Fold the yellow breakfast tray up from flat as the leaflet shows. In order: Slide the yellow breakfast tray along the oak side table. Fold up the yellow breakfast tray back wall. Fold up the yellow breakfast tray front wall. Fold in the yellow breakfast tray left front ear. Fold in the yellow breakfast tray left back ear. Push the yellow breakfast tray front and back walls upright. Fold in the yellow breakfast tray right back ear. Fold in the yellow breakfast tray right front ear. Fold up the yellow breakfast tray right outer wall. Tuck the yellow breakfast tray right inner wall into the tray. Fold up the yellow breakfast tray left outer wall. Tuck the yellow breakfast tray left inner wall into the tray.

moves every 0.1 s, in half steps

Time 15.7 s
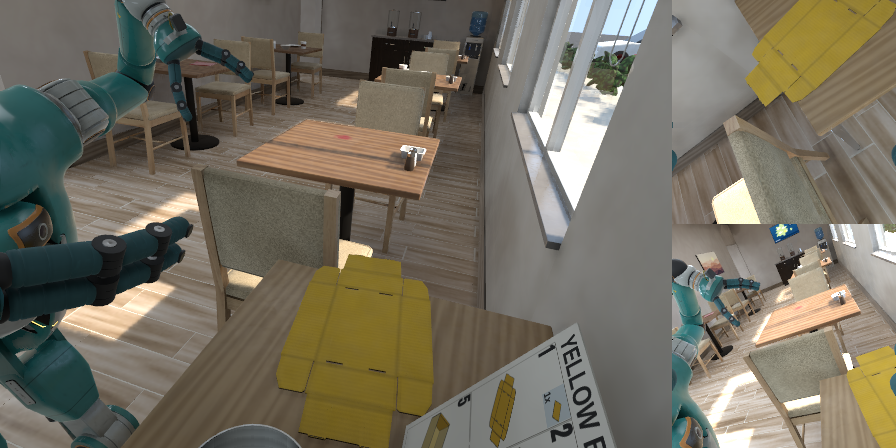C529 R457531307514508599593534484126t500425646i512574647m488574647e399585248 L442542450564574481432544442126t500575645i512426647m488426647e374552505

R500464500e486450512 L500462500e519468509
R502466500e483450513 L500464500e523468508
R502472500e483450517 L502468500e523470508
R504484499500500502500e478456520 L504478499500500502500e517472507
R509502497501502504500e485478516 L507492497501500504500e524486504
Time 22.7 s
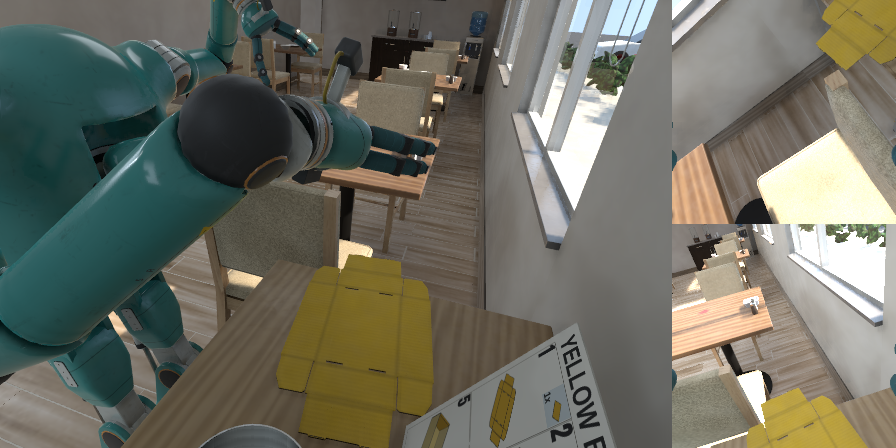C529 R512534361546525585585515450126t500425646i512574647m488574647e427567308 L472534503563575482431543441126t500575645i512426647m488426647e412544560

R567518489474528478500
R568514486471528478500
R570510481467528475500
R568504477464528470500
R567498475462528466500
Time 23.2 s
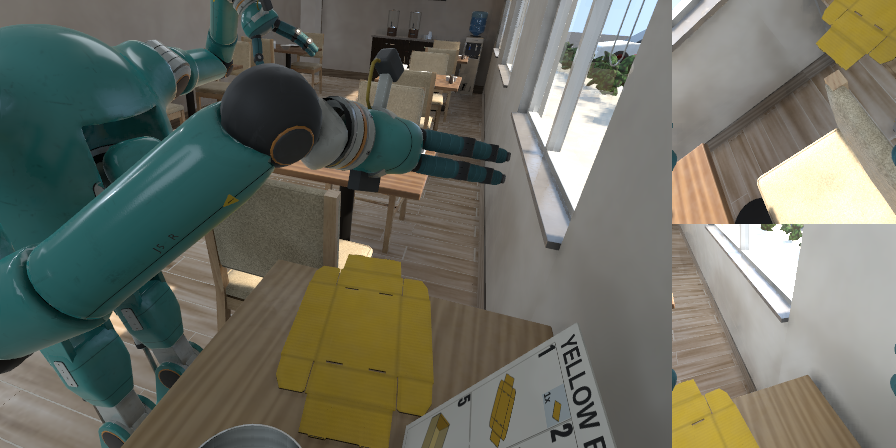C529 R532538356572532561569478431126t500425646i512574647m488574647e430563309 L472534503563575482431543441126t500575645i512426647m488426647e412544560

R564490475458526464500
R560480477454524460500
R555468480452522456500
R547460482449520456500
R541450488445518453500
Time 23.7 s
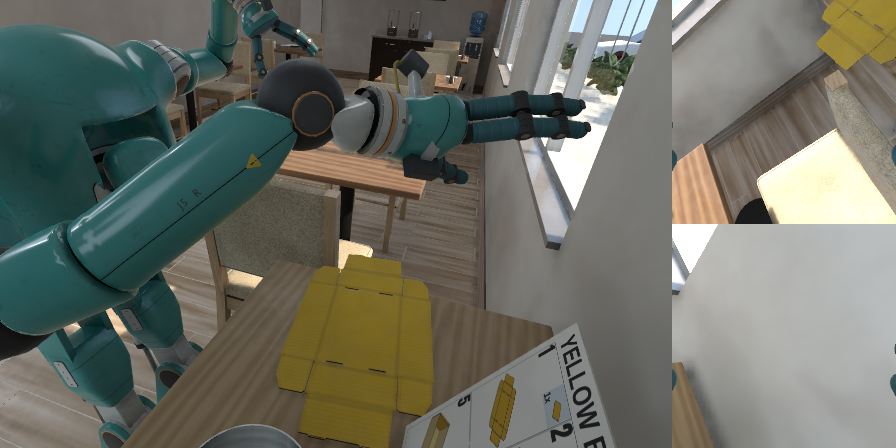C529 R549531349593520531535428441126t500425646i512574647m488574647e434559311 L472534503563575482431543441126t500575645i512426647m488426647e412544560

R534444499441516451500e513484511
R526438513437514451500e514480508
R517434525434510450500e514482508
R508434537433506448500e513484511
R498434552431502448500e510482510
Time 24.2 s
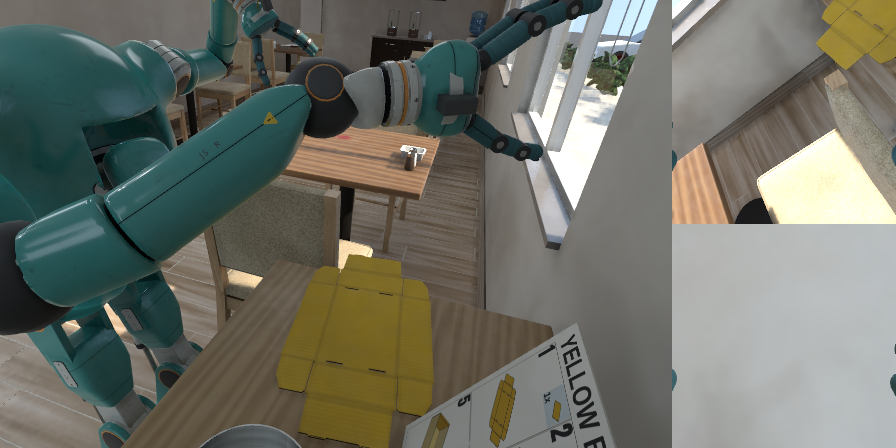C529 R555515352598491518494401488126t500425646i512574647m488574647e438554314 L472534503563576482431543441126t500575645i512426647m488426647e412544560

R491442568427500450500e510482510
R484458581425498451500e513484511
R479468591423496450500e510482510
R472480599421494451500e510480510
R468500601420492454500e510480510
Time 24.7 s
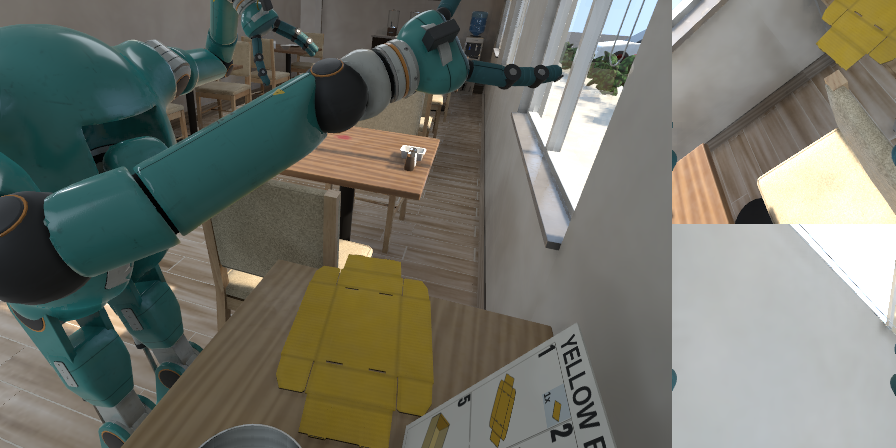C529 R550500377584464540447438557126t500425646i512574647m488574647e441549317 L472534503563575482431543441126t500575645i512426647m488426647e412544560

R468520601419490456500
R469536599418488457500
R470550591420488461500
R472560579423486466500e508480507
R476566562427486470500e508484509
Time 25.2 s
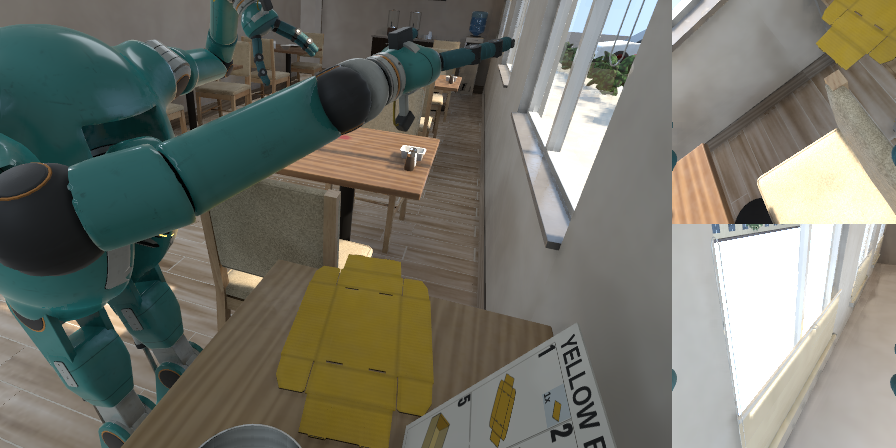C529 R541511404566479572430515569126t500425646i512574647m488574647e443544320 L472534503563575482431543441126t500575645i512426647m488426647e412544560

R485570546433488476500e507488512
R493564532438490480500e508490514
R500568516443494489500e509494516
R508564502445498493500e508494514
R513556490448500493500e508492514
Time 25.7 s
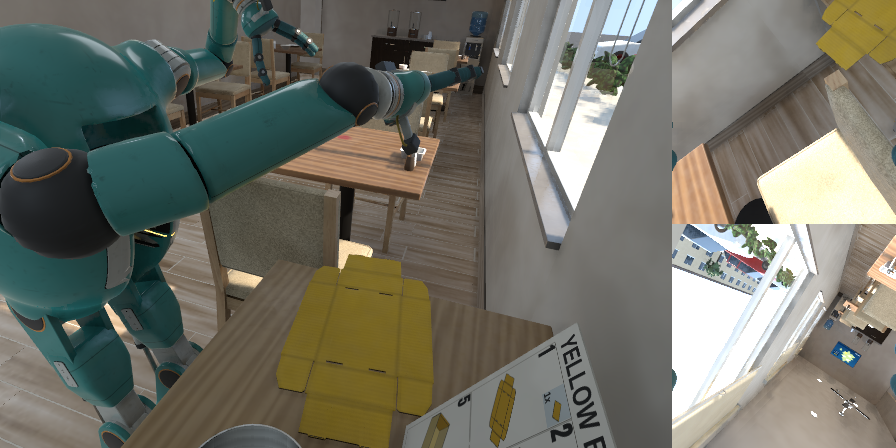C529 R540531411560514579431560541126t500425646i512574647m488574647e446542323 L472534503563575482431543441126t500575645i512426647m488426647e411544560

R519562480450504497500e510496513
R522554471453508499500e507496512
R523548464456512500500e507496512
R524542458458514499500e505494513
R524538454459514501500e505496513
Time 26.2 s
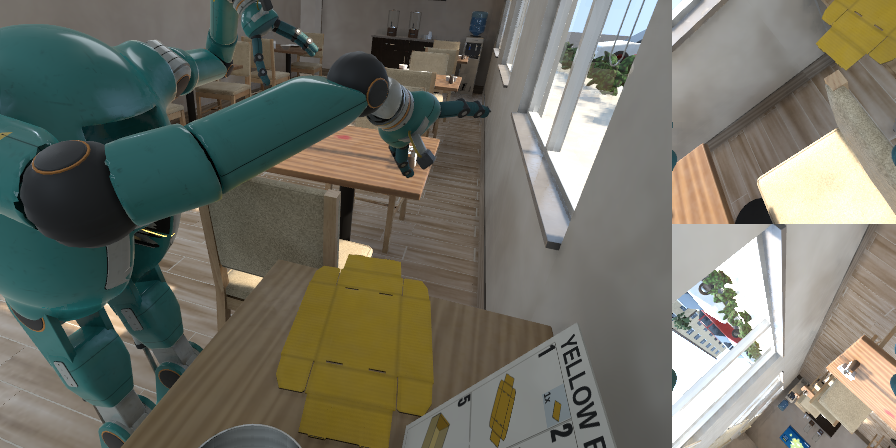C529 R546547403566545560434574517126t500425646i512574647m488574647e448541327 L472534503563575482431543441126t500575645i512426647m488426647e412544560

R524530449461516500500e505496513
R523528448465518499500e506498510
R519518450469518499500e505496509
R517516449472518500500e505498509
R516510452475518501500e503496510
